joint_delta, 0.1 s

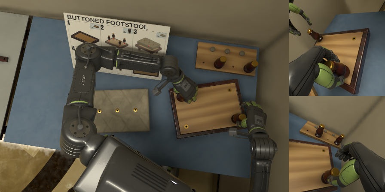R joints 11 42 -14 124 40 -72 24, 447 -214 158, 8 16 -98, 97 23 12, 56, tips 15 11 125, 21 83 126, 4 83 125, -12 84 122, -28 86 109. L joints 58 35 -80 100 85 -54 -37, 397 26 83, 0 0 -100, 6 100 0, 37, tips 15 -21 124, 21 -74 126, 4 -73 125, -12 -67 122, -28 -70 109. Torso joints 454. Base. Camera 129 47 1236, 15 10 -98, 55 -83 0

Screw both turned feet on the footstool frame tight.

R528533481471577508409501t500499500i500500500r500500500l500500500 L500500500500501500499485t501485497i499511498m500508498r500500500l500499500 B500500500
